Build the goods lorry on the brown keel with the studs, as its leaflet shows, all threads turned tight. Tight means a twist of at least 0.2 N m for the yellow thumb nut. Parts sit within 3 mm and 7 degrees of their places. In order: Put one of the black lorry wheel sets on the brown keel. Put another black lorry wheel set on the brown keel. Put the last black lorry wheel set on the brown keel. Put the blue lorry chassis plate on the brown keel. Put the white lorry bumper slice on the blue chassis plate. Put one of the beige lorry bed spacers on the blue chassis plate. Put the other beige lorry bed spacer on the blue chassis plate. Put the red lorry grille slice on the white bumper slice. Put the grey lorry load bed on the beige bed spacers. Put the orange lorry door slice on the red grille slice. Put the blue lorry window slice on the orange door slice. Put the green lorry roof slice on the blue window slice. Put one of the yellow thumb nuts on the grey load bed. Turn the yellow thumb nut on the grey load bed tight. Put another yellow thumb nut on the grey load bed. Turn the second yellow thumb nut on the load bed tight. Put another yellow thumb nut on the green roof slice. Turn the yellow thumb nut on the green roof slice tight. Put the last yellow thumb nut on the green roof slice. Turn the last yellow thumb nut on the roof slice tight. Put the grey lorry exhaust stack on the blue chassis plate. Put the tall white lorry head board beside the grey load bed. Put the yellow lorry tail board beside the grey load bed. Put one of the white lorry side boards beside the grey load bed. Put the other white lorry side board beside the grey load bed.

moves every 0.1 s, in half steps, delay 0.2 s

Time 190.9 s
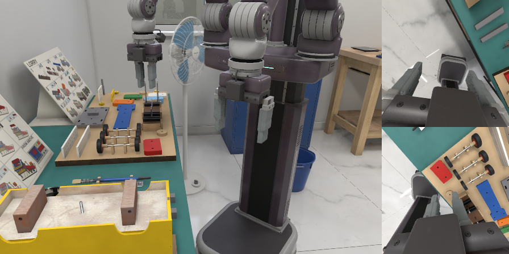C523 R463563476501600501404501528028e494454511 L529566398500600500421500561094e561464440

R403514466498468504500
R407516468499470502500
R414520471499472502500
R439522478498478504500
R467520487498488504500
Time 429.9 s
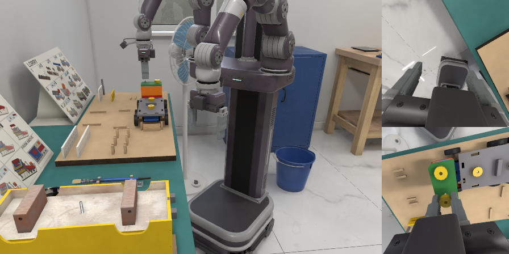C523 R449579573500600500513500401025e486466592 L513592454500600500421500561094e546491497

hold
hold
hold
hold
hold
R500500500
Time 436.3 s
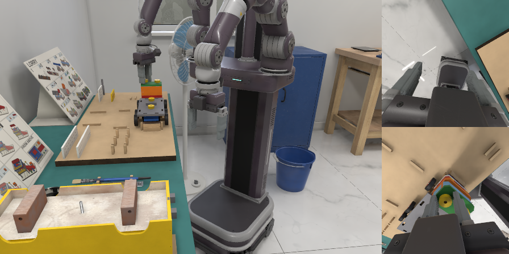C523 R448584573500600500543500590033e483468590 L513592454500600500421500561094e546491497

R501498503500390500500
R501498503502392501500
R502498501502392501500
R502498501500390500500
R502498501500392500500
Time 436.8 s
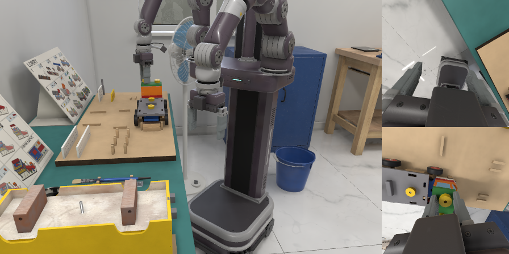C523 R448584574500600500445500584033e483468590 L513592454500600500421500561094e546491497

R502498501500392500500
R502498501502392501500
R502498501502392501500
R502498501500390500500
R501498503500390500500
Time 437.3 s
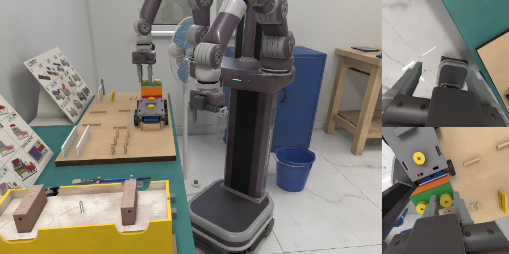C523 R449583573500600500400500497033e483468590 L513592454500600500421500561094e546491497

R501498503500392500500
R502498501500392500500e495496497 Le500504500
R502498501499390502500
R502500501499392502500
R502498501500408500483
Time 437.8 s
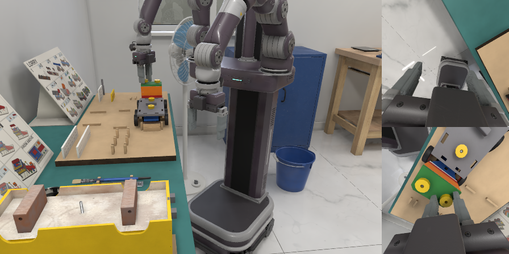C523 R448583574500600500451500413033e483468590 L513592454500600500421500561094e546491497

R502498501500482500500
R502498501500562500500
R501498503500602500500
R501498503500610500500
R501498503500612500500
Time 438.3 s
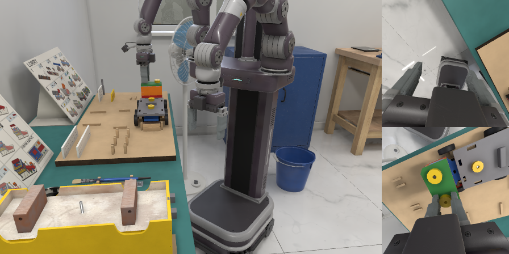C523 R449583573500600500485500401025e483467590 L513592454500600500421500561094e546491497

R501498503500610500500
R503498504500608500500
R503498504500608500500
R503498504500610500500
R503498504500610500500
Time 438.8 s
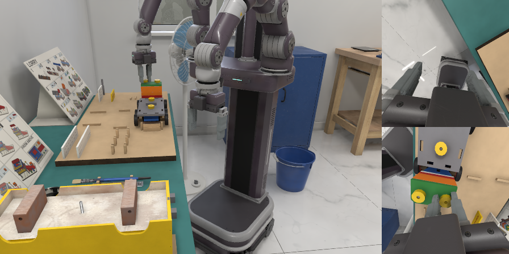C523 R448583573500600500404500471025e483467590 L513592454500600500421500561094e546491497

R503500504500610500500
R503500504500608500500
R505500504500608500500
R505500504500610500500
R505500503500610500500
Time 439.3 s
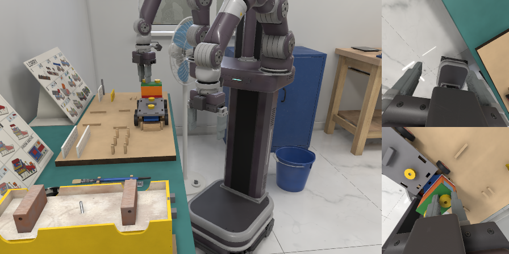C523 R448583573500600500419500559025e483468590 L513592454500600500421500561094e546491497

R505500503498610499500
R505500503498610499500
R505500503500608500500
R504500500500608500500
R504500500498610499500
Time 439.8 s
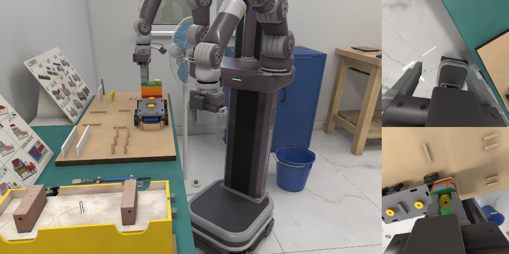C523 R448583574499600500509500600025e483468590 L513592454500600500421500561094e546491497

R504500500498610499500
R504500500498608499500
R504500500498608499500
R504500500500610500500
R504498500500610500500
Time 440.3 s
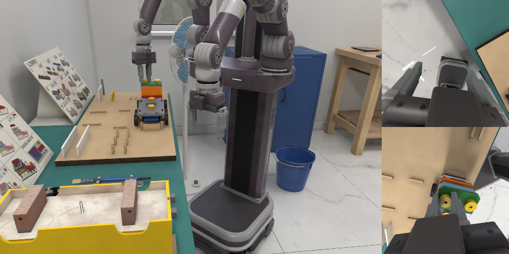C523 R448583574500600500590500545025e483468590 L513592454500600500421500561094e546491497

R504498500499610502500
R503498499499610502500
R503498499499602502500
R503498499500564500500
hold
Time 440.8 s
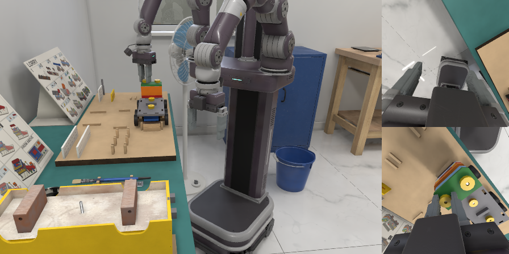C523 R448583574500600500584500446025e483468590 L513592454500600500421500561094e546491497

hold
hold
R503498499499454502510
R503498499499408502508
R502498501500390500500
